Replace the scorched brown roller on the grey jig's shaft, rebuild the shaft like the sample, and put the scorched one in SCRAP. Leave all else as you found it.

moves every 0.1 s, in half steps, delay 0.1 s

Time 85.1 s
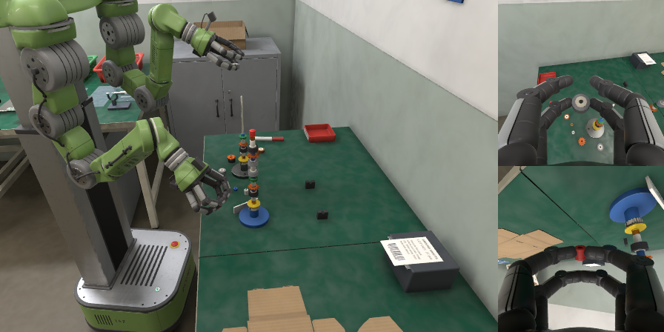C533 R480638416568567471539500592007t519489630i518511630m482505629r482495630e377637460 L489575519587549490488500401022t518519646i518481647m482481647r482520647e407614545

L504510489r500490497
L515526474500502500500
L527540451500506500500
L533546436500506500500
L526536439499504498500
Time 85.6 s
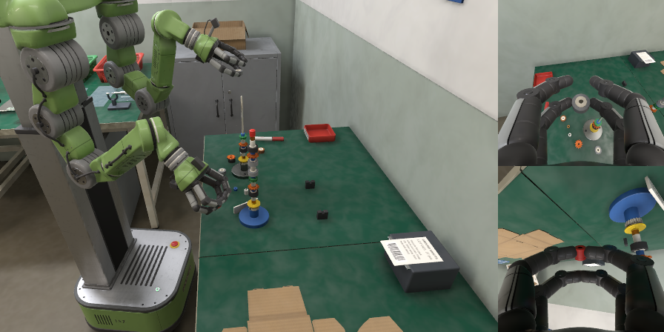C533 R480638417568567471539500592007t519489630i518511630m482505629r482495630e377637460 L492580513586549488486500401022t518519646i518481647m482481647r482520647e408617543

L513520453499504498500
L503506477r500490496
hold
Lr500490496
hold
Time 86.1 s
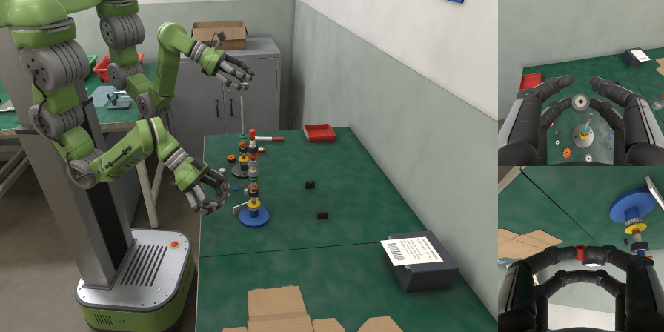C533 R480638416568567471539500592007t519489630i518511630m482505629r482495630e377637460 L496586503586548486484500401022t518519646i518481647m482481647r482519646e409619540

Lr500490497
L497500499
L492504492
L487506486
L486510482
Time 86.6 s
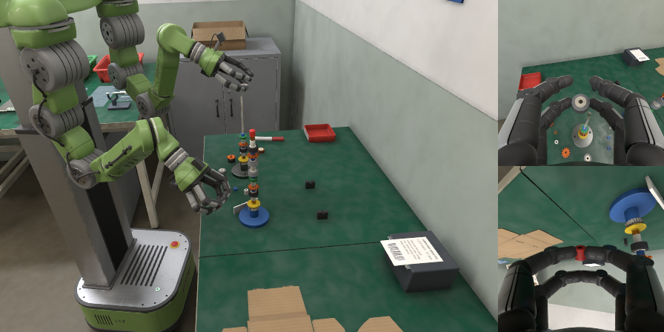C533 R480638416568567471539500592007t519489630i518511630m482505629r482495630e377637460 L495587502586548486484500401022t518519646i518481647m482481647r482519646e409619540

L486512482
L491514489
L497514497
L498516501
L496520502m500511496r500489497
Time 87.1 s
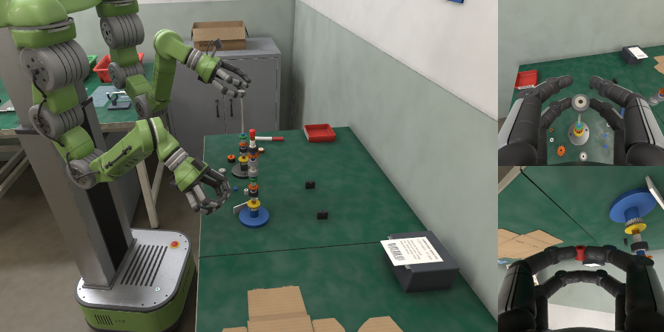C533 R480638416568567471539500592007t519489630i518511630m482505629r482495630e377637460 L493590498586548486484500401022t518519646i518481647m482481647r482519646e407621540

L496534502
L497552503
L497568503498500494500r500489497
L497578503498500490500
L494582502496500486500
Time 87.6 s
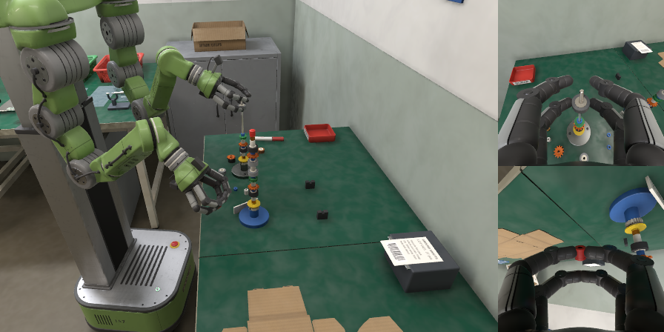C533 R480638416568567471539500592007t519489630i518511630m482505629r482495630e377637460 L493602499587547486484500401022t518519646i518481647m482481647r482519647e401628546

L494580502496500486500r500489497
L494568502498500490500
L496554502499502492500
L498532501
L498516501t500503500i500497500m500508497r500491497
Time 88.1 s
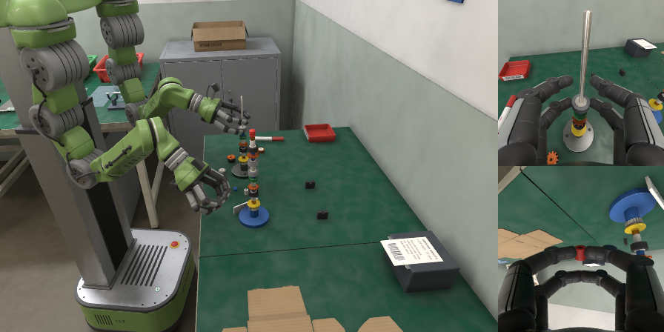C533 R480638416568567471539500592007t519489630i518511630m482505629r482495630e377637460 L493622499591538484483500401022t518519646i518481647m482481647r482520647e390635557

L498506501t500506500i500494500m500504497r500495497
L498504501t500505500i500495500m500503497r500496497
Lr500497498
Lm500502498r500498499
Lm500502499r500499499
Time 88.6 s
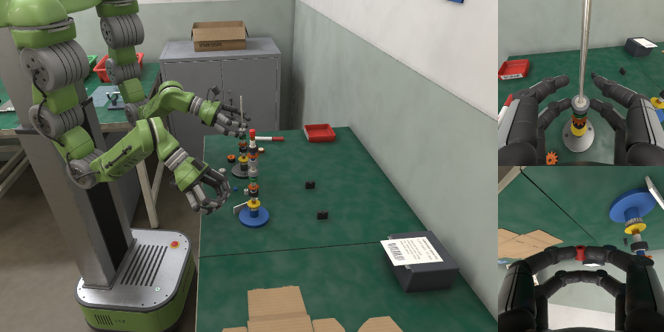C533 R480638416568567471539500592007t519489630i518511630m482505629r482495630e377637460 L493623499591537484483499401033t518524647i518476647m482480645r482520645e388636558

Lm500501500r500500499
Lm500501500r500501500
Lm500500501
Lm500499501r500501501
L494498502t500503500i500497500m500496501r500504501
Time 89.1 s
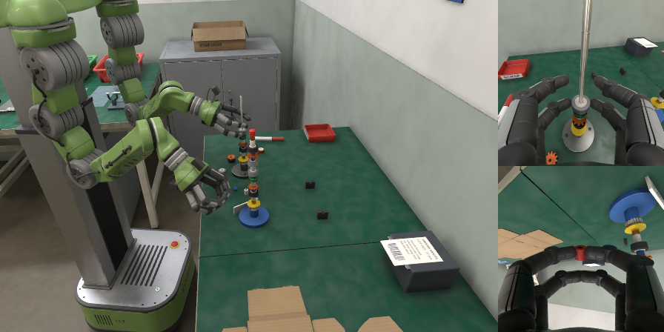C533 R480638416568567471539500592007t519489630i518511630m482505629r482495630e377637460 L493623499591537484483500401033t518524647i518476647m482479645r482521645e388636558

L480496504m500495501r500505501
L464494507t500502500i500498500
L449494507
L441498504500502500500
L445520484500506500500m500499500r500501500
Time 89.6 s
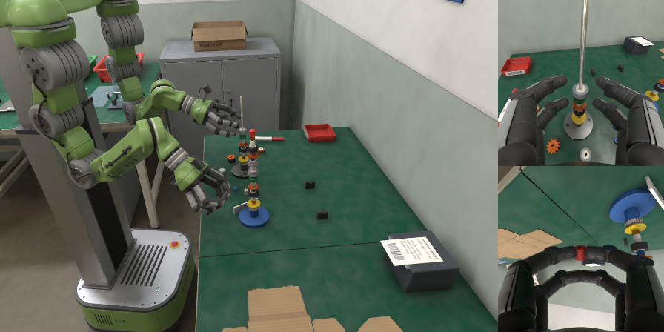C533 R480638416568567471539500592007t519489630i518511630m482505629r482495630e377637460 L484623500591538484483499402038t518527647i518473647m482474647r482526646e385636562

L457544462500508500500
L475560441500512500500
L497566432500514500500t500497500i500503500m500503500r500498500
L519566429500514500500t500495500i500505500m500505500r500495500
L537562430500514500500t500495500i500505500
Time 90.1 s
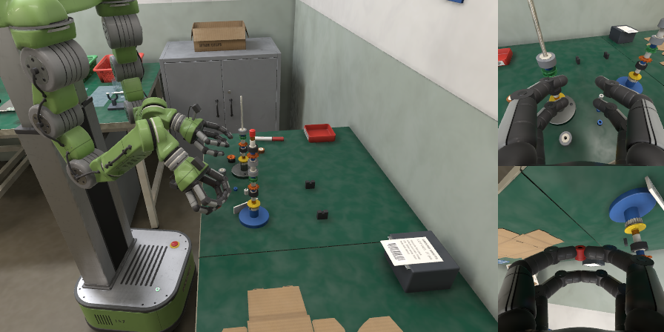C533 R480638417568567471539500592007t519489630i518511630m482505629r482495630e377637460 L478636487589537476474500404035t518525647i518474647m482475647r482526646e384637566

L551556437500514500500t500495500i500505500m500505500r500495500
L557552441500512500500t500498499i500504499m500503499
L554546449498510501500t500495499i500507498m500507498r500493498
L544540461498508501500t500499500i500501500m500501500r500499500
L529534477t500497500i500505499m500505499r500495499
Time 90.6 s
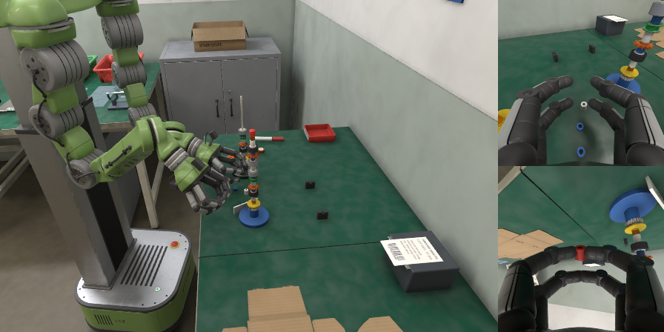C533 R480638416568567471539500592007t519489630i518511630m482505629r482495630e377637460 L491651470587537467464500407020t518518646i518482646m482482645r482518646e392639554

L516526487t500501501i500498501m500498501r500502501
L507514495
hold
Lt500501500
hold
L498500501
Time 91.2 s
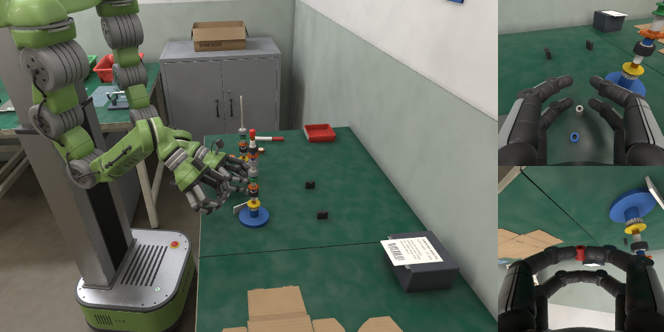C533 R480638416568567471539500592007t519489630i518511630m482505629r482495630e377637460 L494656467586537466463500407022t518519647i518481646m482481646r482519646e395639550

L498510501
L499520503
L501524502
L501522502t500497500i500502500m500502500r500498500
L499518503t500495500i500505500m500504500r500496500
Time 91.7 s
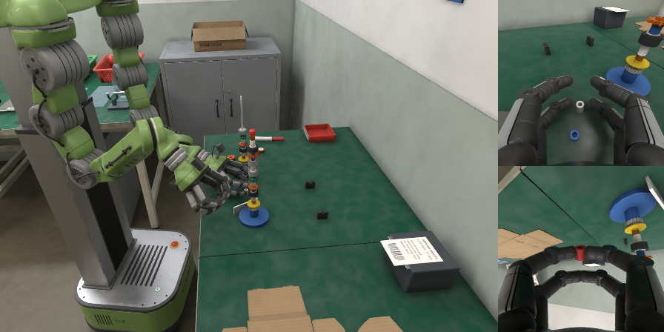C533 R480638416568567471539500592007t519489630i518511630m482505629r482495630e377637460 L495660467586538466463500407023t518519647i518481646m482481646r482519646e395639550

L499512503t500495500r500495500
L499506503t500495500i500505500m500504500r500495500
Lm500504500r500496500
Lt500497499i500505499m500505499r500495499
L498496501t500499500i500501500m500501500r500498500
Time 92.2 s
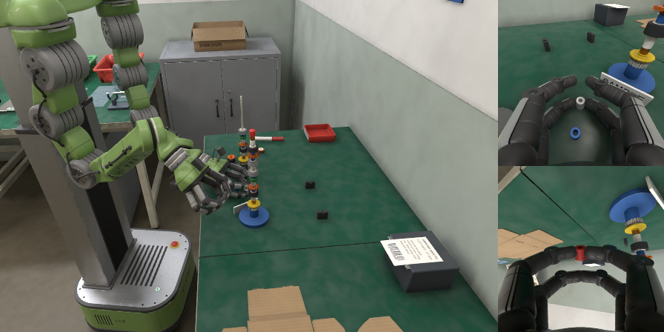C533 R480638416568567471539500592007t519489630i518511630m482505629r482495630e377637460 L495663467586538466463500407009t518512647i518487647m482486646r482513646e394640550

L498480501m500501500r500499500
L496458502m500502500
L498428505m500502500
L498404510502498499500
L497394514502496499500m500502500r500498500
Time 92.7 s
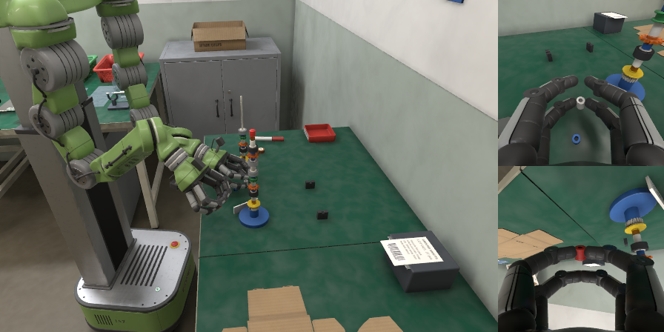C533 R480638416568567471539500592007t519489630i518511630m482505629r482495630e377637460 L495651468586537466463500407007t518512647i518488646m482487647r482513647e395639550

L497392514500494500500
L497392519500490500500m500503500
L497394519500490500500
L498394520500490500500m500503499
L498394525500488500500r500497499
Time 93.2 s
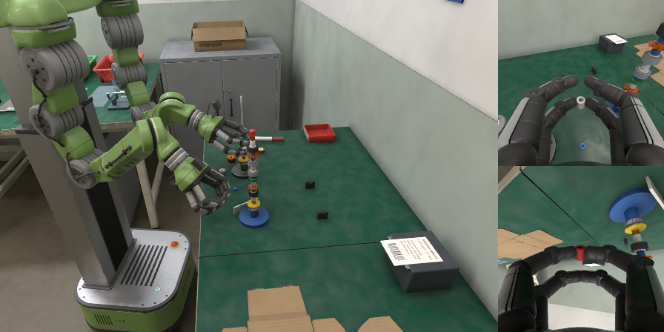C533 R480638416568567471539500592007t519489630i518511630m482505629r482495630e377637460 L494626472588538471469500405008t518512647i518488646m482487648r482513647e397635546

L495394528500488500500e524476466
L494396533500490500500e526476465
L497402543500490500500r500496498
L496408552500490500500m500503498
L494422563500490500500
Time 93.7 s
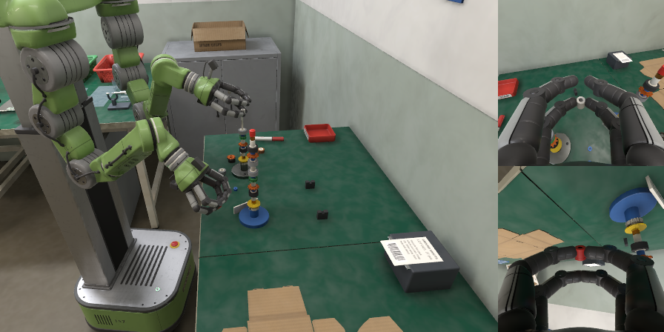C533 R480638416568567471539500592007t519489630i518511630m482505629r482495630e377637460 L494596482590538480478500402008t518512647i518488646m482487647r482513647e404628538

L493438570500492500500
L494468561500494500500
L494492546
L496502526
hold
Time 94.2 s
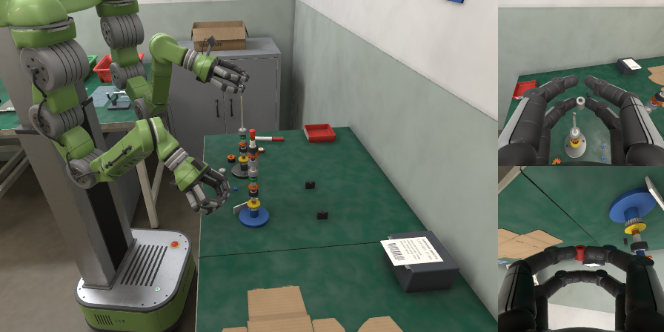C533 R480638416568567471539500592007t519489630i518511630m482505629r482495630e377637460 L493586497591538484483500401008t518512647i518488646m482487646r482512647e405624539

hold
hold
Lm500504499r500496499
hold
L498502505
L496512511
